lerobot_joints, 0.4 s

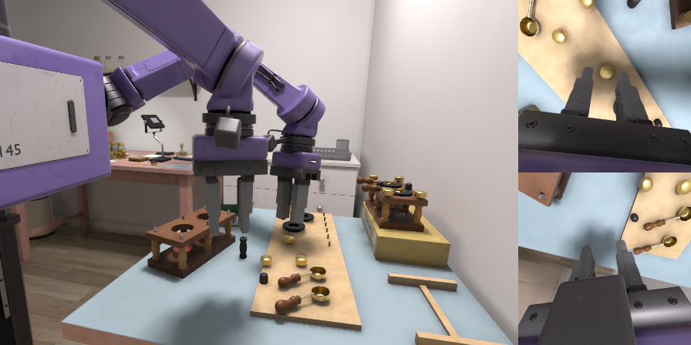R joints 118 25 66 105 -42 -88 -16, 448 -47 113, 0 0 -100, 92 39 0, 31. L joints 126 23 39 91 -23 -66 96, 532 124 72, -5 -17 -98, -67 73 -9, 31. Torso joints 672. Base. Camera 535 -414 263, -12 97 -20, 99 13 2
{"right_j1.pos": 118.3, "right_j2.pos": 24.7, "right_j3.pos": 65.6, "right_j4.pos": 104.7, "right_j5.pos": -41.7, "right_j6.pos": -87.6, "right_j7.pos": -16.2, "right_grip.pos": 33, "left_j1.pos": 125.6, "left_j2.pos": 23.2, "left_j3.pos": 38.8, "left_j4.pos": 90.9, "left_j5.pos": -23.2, "left_j6.pos": -65.9, "left_j7.pos": 96.3, "left_grip.pos": 33, "t1.pos": 671.9, "forward.pos": 0.0, "left.pos": 0.0, "turn_left.pos": 0.0}

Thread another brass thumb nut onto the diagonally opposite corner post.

{"right_j1.pos": 118.3, "right_j2.pos": 24.6, "right_j3.pos": 65.6, "right_j4.pos": 104.6, "right_j5.pos": -41.6, "right_j6.pos": -87.6, "right_j7.pos": -16.2, "right_grip.pos": 33, "left_j1.pos": 129.0, "left_j2.pos": 17.3, "left_j3.pos": 38.3, "left_j4.pos": 91.6, "left_j5.pos": -27.4, "left_j6.pos": -69.9, "left_j7.pos": 98.9, "left_grip.pos": 33, "t1.pos": 671.5, "forward.pos": 0.0, "left.pos": 0.0, "turn_left.pos": 0.0}
